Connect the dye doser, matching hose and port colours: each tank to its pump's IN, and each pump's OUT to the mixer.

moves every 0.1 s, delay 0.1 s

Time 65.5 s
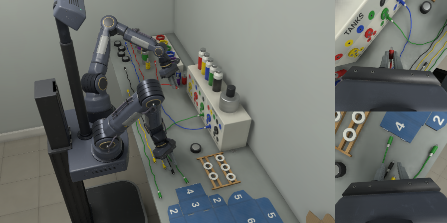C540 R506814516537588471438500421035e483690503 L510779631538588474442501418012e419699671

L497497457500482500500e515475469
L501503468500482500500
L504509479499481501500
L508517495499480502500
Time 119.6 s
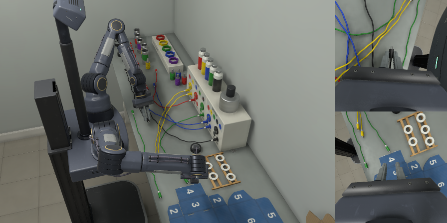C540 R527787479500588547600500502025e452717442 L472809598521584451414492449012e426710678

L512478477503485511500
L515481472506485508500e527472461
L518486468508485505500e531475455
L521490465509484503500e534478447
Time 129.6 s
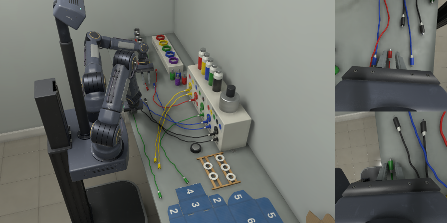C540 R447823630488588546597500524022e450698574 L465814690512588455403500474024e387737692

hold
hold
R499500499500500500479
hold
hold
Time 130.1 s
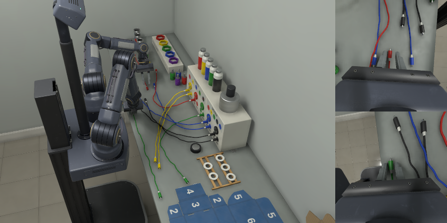C540 R447823630489588546597500524020e450698574 L465814690512588455403500474024e387737692

hold
hold
hold
R504492498500504500500
R509486497498508500500
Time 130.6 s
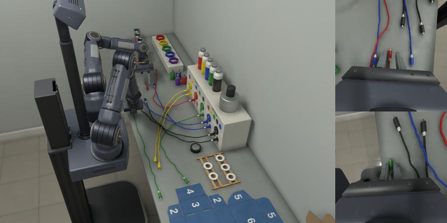C540 R447823630489588545597500524012e450698574 L465814690512588455403500474024e387737692

R510487496496509501500
R514487497496509501500e577515467
R515487498495508501500
R517487496495510501500
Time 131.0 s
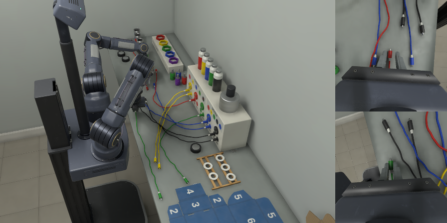C540 R453816629494591541600502509012e476701561 L465814690512588455403500474024e387737692

R522487494495513501500
R531487494496517500500
R536489494498519499500
R538491494500519498500
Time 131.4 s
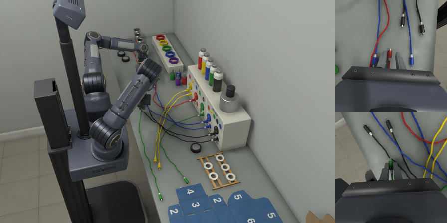C540 R463812627501593536599503489012e480700556 L464814690512588455403500474024e387737692

R540492494501519498500
R540493494501518498500
R540495494501518498500e502498495
R541495494501519498500e502500497
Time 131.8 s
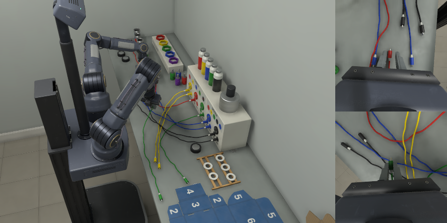C540 R481809626513593535593501463012e479697552 L465814690512588455403500474024e387737692

R542496493501519498500e501500499
R541497493501519498500e501501500
R541498493501519498500e502503502
R541498493501519497500e502504503
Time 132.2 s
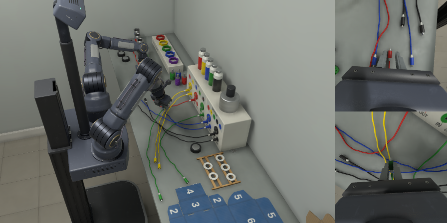C540 R499808623525592531579499438012e480697551 L465814690512588455403500474024e387737692

R541498493502519497500e503505504
R542498493502519497500e504507505
R541499493502518498500e504508506
R541500494502518498500e505510508
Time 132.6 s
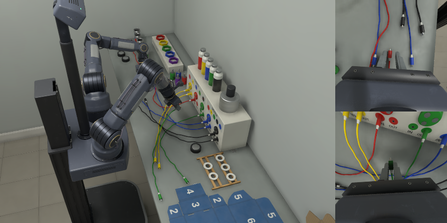C540 R519808621537590523556499417012e482700553 L465814690512588455403500474024e387737692

R540502495502518498500e506513510
R535506496502517498500e507516512
R527511499501514498500e506518513
R520511501501510499500
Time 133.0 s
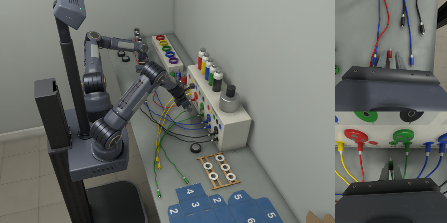C540 R534810620544589515534500406012e484706557 L465814690512588455403500474024e387737692

R514507502
R509502502500502500500
hold
R500499499
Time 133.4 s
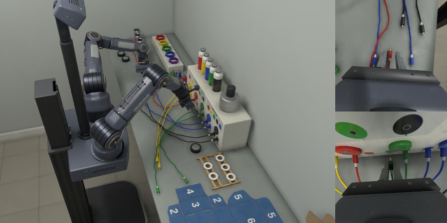C540 R539813621544589513529500404012e486709559 L465814690512588455403500474024e387737692

hold
hold
R502498499 L500510500
R505497499 L501521501500499500500
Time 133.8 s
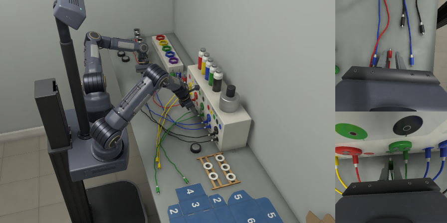C540 R539812621544589513529500404012e486709559 L465814690512588455403500474024e387737692

R506498500 L501523500
R505499501 L500518499500499500476
R507499501 L499510499
R510499502501500499500
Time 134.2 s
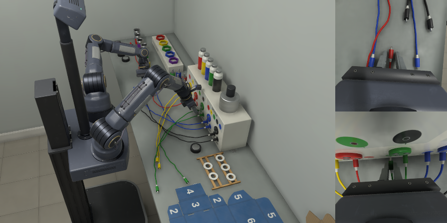C540 R541812621544589513529500404012e488711558 L465823690513588454404500473024e389742693

R511499502
R512499503501500498500
R516499504501500497500
R519499505502500496500
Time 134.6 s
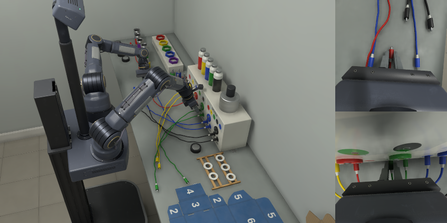C540 R544812622544589513529499404012e489713559 L465823690513588455404500473012e389743693

R519499505
R517499504502499496500
R508499501502499498500
R498499498501499499500
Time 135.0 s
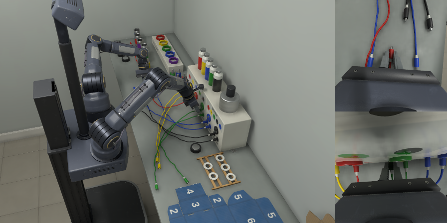C540 R545812622544589513529499404012e490714559 L464823690513588454404500473012e389743693

R496499498501500500500
R496499498500500500500
hold
hold
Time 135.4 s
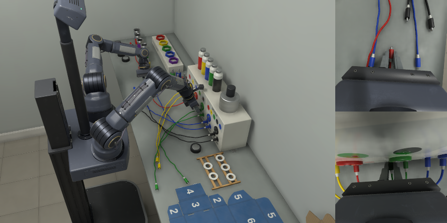C540 R545812622545588514529500404012e489712559 L465823691513588454404500473012e389742693

R498499499501500499500
R500499500501500497500
R504499501501500497500
R508498502501500497500
